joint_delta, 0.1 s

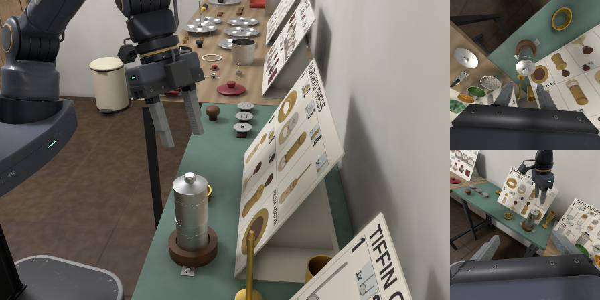R joints 35 -29 -6 146 62 50 37, 316 -232 283, 78 45 -44, 62 -70 37, 110. L joints -27 57 17 54 -35 65 16, 603 -117 244, 31 -18 -93, 50 87 0, 50. Torso joints 533. Base. Camera 845 -669 567, -25 82 -51, 96 29 0

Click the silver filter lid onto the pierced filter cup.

done
